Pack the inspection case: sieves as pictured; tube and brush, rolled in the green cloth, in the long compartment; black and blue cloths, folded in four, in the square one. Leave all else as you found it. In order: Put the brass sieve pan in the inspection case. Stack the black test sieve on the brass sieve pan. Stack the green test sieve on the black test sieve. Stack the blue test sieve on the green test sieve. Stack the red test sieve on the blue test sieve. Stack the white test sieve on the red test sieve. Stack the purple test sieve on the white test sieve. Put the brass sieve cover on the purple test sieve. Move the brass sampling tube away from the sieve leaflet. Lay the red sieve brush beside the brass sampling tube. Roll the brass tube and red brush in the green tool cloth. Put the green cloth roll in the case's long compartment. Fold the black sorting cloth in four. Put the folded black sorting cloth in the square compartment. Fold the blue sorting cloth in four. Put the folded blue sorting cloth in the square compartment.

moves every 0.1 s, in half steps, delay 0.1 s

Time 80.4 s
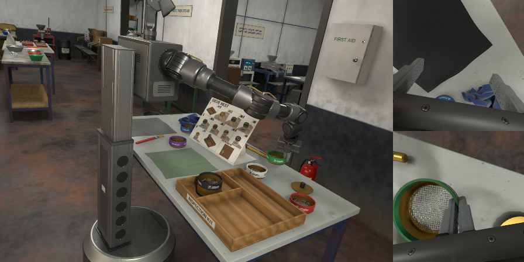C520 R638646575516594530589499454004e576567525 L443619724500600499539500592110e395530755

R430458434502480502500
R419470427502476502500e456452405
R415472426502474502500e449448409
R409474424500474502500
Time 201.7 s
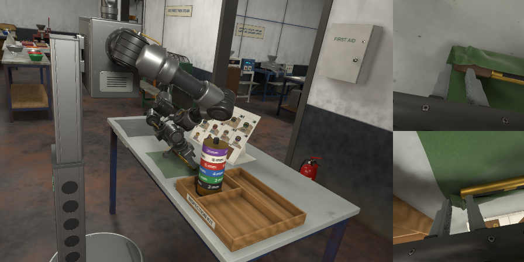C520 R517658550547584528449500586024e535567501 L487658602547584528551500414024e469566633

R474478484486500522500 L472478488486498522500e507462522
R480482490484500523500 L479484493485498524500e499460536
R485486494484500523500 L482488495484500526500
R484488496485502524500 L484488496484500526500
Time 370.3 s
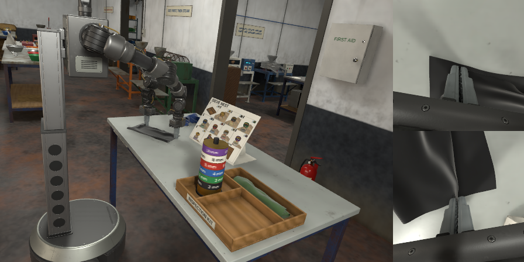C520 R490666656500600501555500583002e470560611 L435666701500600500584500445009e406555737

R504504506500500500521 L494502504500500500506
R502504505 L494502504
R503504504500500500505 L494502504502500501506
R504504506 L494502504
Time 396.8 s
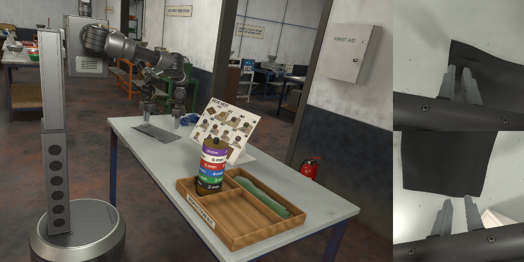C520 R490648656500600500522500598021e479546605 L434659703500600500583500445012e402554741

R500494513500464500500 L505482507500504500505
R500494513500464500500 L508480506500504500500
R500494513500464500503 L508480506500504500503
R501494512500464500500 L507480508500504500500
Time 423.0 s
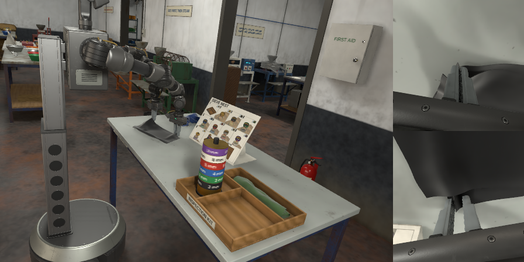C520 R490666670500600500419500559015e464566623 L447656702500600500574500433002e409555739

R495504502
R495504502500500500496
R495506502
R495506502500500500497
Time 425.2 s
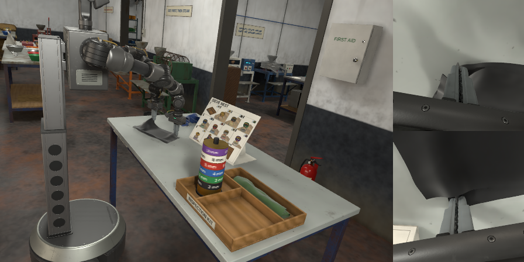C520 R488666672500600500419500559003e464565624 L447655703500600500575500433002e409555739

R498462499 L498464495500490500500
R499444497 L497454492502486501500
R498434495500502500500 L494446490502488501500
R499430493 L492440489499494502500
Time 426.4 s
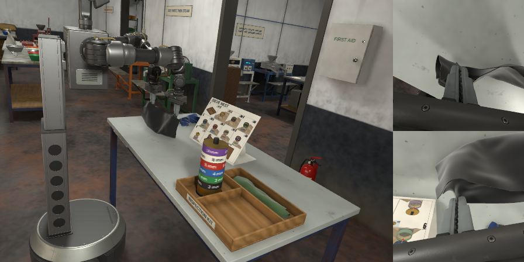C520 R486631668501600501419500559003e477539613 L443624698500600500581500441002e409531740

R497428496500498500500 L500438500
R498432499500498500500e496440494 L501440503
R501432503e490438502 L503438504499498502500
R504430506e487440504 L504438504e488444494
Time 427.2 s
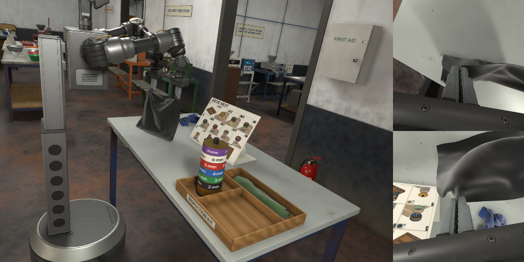C520 R486603669500600500418500557003e476518610 L444601699500600500582500443002e404509739

R507432513e476456512 L505440512
R509432513e473460513 L507440513e480454490
R509440513e469460516 L508448511e483450485
R508448511e469462516 L510454512e486456484
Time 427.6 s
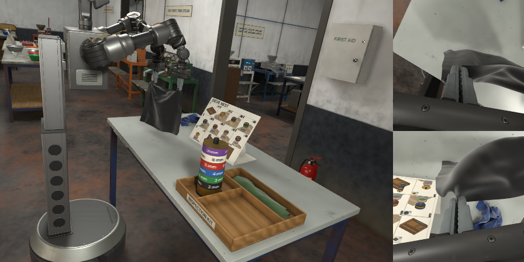C520 R488590672500600501417500556003e471508612 L445589701500600500582500443002e400501738

R507462508e475470514 L505466507
R505470507500500500500e484482510 L504476504
L503488504
R502494501
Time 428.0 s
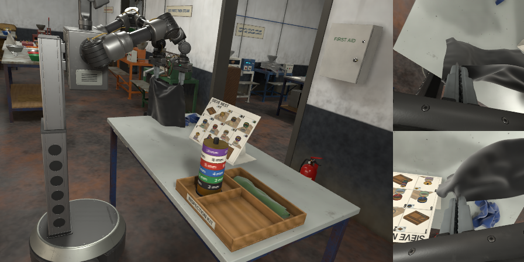C520 R489582673500600500417500557003e466502615 L446582702500600500582500443002e398494736

hold
hold
hold
hold
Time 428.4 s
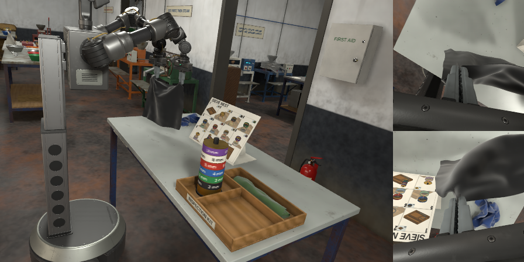C520 R489583673500600500418500557003e466502615 L447582702500600500582500443002e398494736

hold
hold
hold
hold
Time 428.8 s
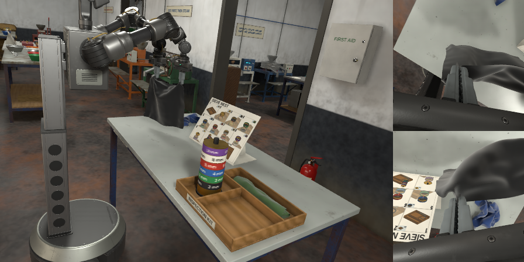C520 R489583673500600500418500557003e466502615 L446583703500600500582500443002e398494736

hold
hold
hold
hold
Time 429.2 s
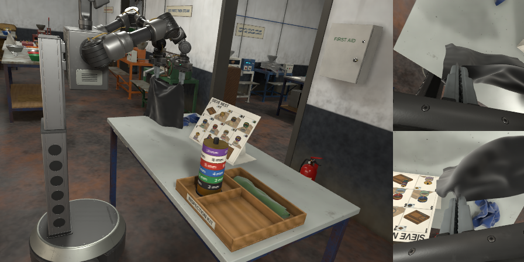C520 R489583673500600500418500557003e466502615 L446583702500600500582500443002e398494736

hold
hold
hold
hold
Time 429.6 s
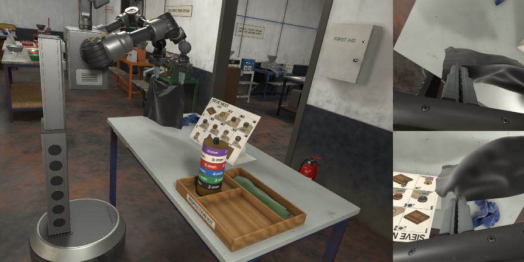C520 R489583673500600500418500557003e466502615 L446583702500600500582500443002e398494736

hold
hold
hold
hold
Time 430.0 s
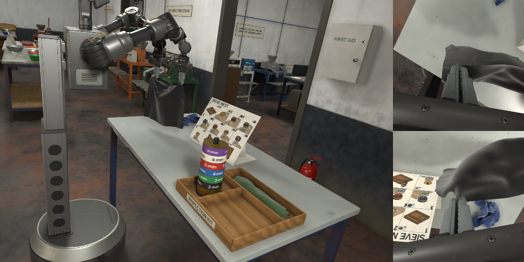C520 R489583673500600500418500557003e466502615 L446583702500600500582500443002e398494736

hold
hold
hold
hold
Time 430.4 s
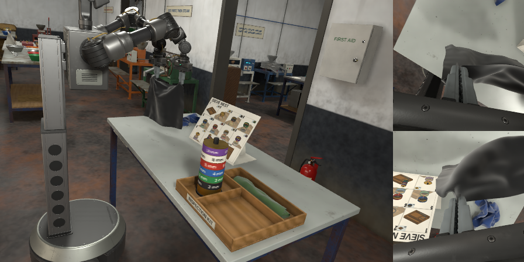C520 R489583673500600500418500557003e466502615 L446583702500600500582500443002e398494736

hold
hold
hold
hold
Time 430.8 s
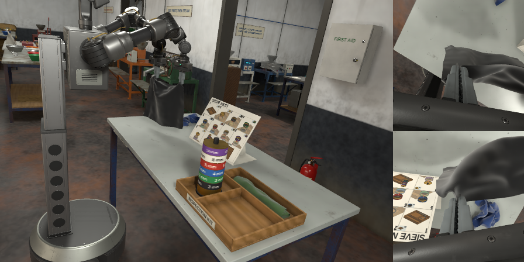C520 R489583673500600500418500557003e466502615 L446583702500600500582500443002e398494736

hold
hold
hold
hold
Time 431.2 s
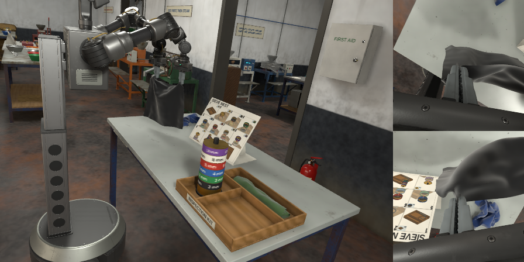C520 R489583673500600500418500557003e466502615 L446583702500600500582500443002e398494736

hold
hold
hold
hold
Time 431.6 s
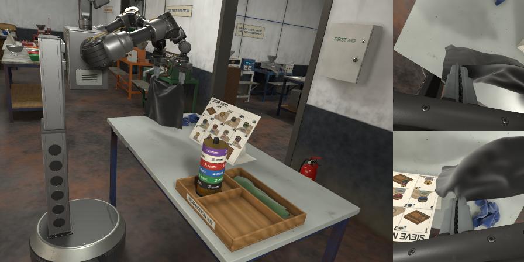C520 R489583673500600500418500557003e466502615 L446583702500600500582500443002e398494736

hold
hold
hold
hold
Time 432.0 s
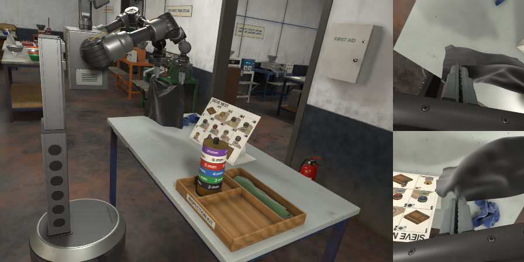C520 R489583673500600500418500557003e466502615 L446583702500600500582500443002e398494736

hold
R504504506 L504506506
R508512511 L508512511
R512520520 L512520520
R516526526 L517526524
R519532530 L519532530
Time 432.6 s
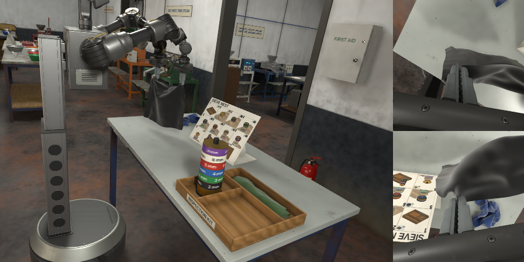C520 R490585676500600500417500556003e464506619 L448585705500600500582500443002e399497737

R519534530 L520534528
R517538524 L517536524
R514538521 L515540519
R512542513 L509542513
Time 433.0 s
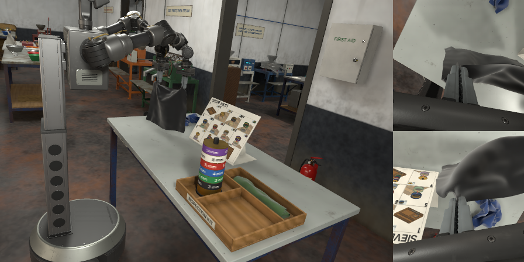C520 R494591681500600500417500556003e461512625 L451591710499600500582500443002e401500737

R505544507 L504544506
R499544497 L497542496
R491542487 L491542487
R485538477 L485538477
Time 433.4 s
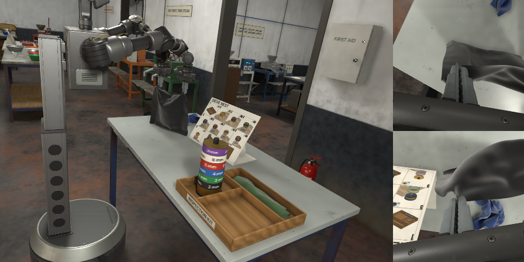C520 R495601682500600500417500556003e462519627 L452601711500600500582500443002e403507739

R481534470 L480534472
R478530469 L479528467
R478526469 L477528466e510510494
R477526466 L475526465
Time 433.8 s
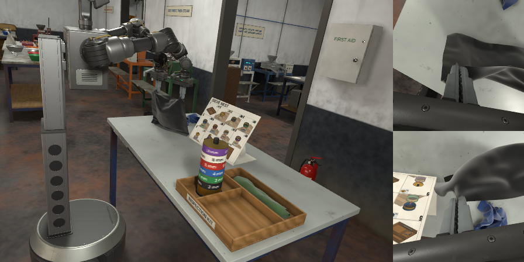C520 R492607677500600500418500557003e468519621 L449607707500600500582500443002e404511739

R476526463 L475526465
R474524462 L475524465
R473524464 L475524465
R475524465 L475524465
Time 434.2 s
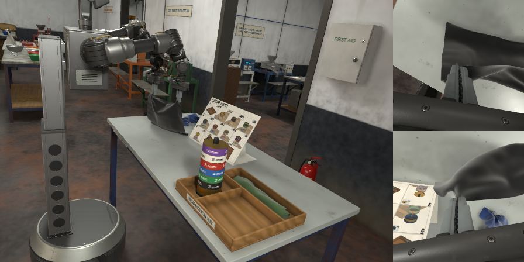C520 R487612671500600501418500557003e474520614 L445612700500600500582500443002e407513738

R475524465 L475524465
R476524463 L476526463
R476528463 L476526463
R477528466 L475528465
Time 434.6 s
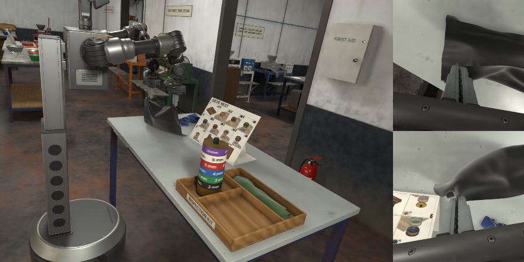C520 R482617663500600500417500556003e480522606 L439617692500600500582500443002e410517735

R478530469 L478530469
R478532469 L478532469
R478534469 L478532469
R478532469 L478532469
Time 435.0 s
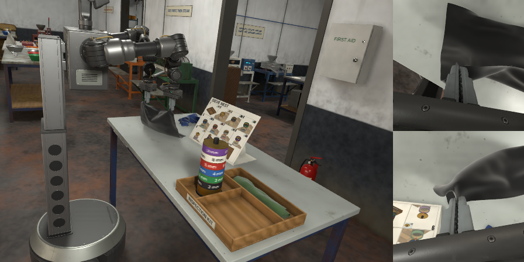C520 R477623657500600500417500556003e482525602 L435623686500600500582500443002e414523733

R479532467 L478532469
R480530469 L478530469e522522475
R480530469 L478530469
R478530469 L480530469
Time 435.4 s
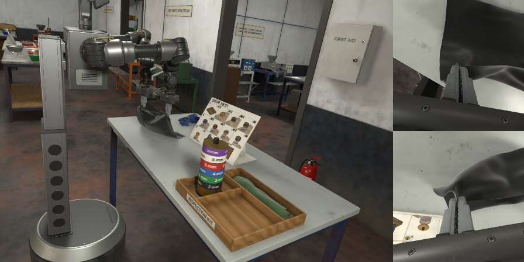C520 R474629651500600500418500557003e484528599 L431629680500600500582500443002e417527730

R479532467 L478530469
R481528470 L479528471
R483524476 L483524476
R487516482 L487518482
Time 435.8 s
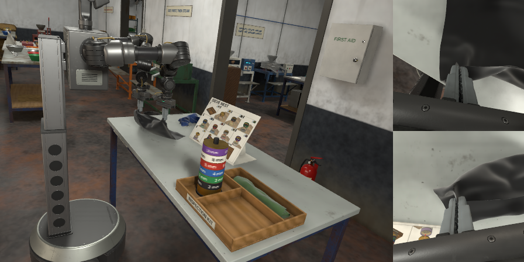C520 R470635645500600500418500557003e486533596 L427635675500600500582500443002e421532725

R489512486 L490512488
R495506493 L494506495
hold
R500500500
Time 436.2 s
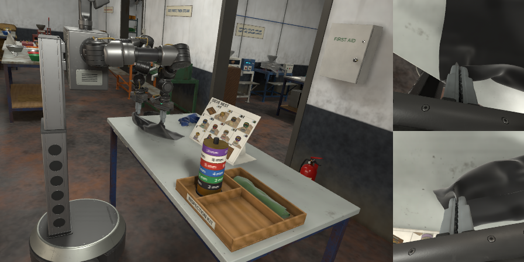C520 R468638642500600500417500557003e487535595 L425637672500600500582500443002e423535723

L500500500
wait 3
R499500502
hold
hold
